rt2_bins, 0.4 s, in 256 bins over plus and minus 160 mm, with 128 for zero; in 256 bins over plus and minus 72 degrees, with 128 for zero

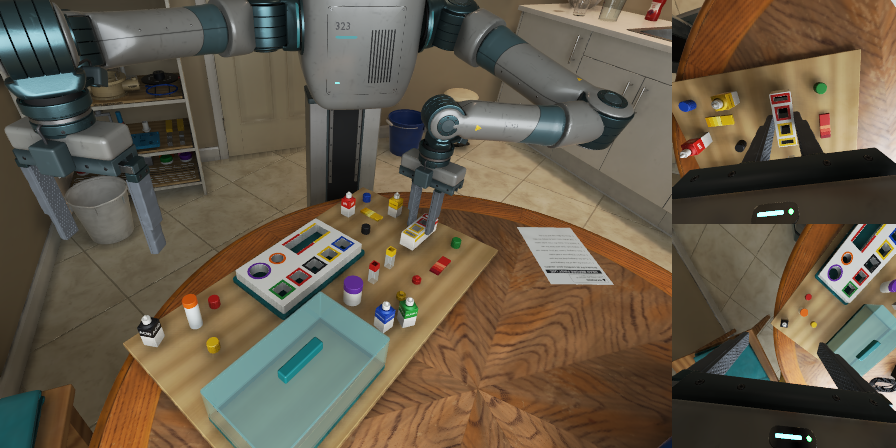R 647 -480 1014, 0 0 -100, 35 94 0, 128. L 445 81 821, 0 0 -100, 78 63 0, 36. Camera 1129 -252 1382, -78 15 -61, 17 99 3

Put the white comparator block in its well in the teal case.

0 128 128 128 128 128 128 0 127 97 145 128 128 74 204
